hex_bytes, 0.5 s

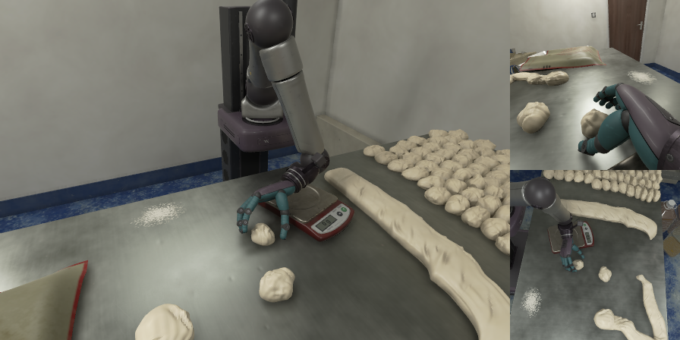R 24 480 553, -14 67 -73, -97 -24 -3, 79, tips 15 0 124, 21 94 125, 4 94 125, -12 95 122, -28 96 107. Camera 1286, 0 50 87, 100 -1 0

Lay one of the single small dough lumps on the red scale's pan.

8008008008008008006A87FE89E80180077180080176980080176980080D773825
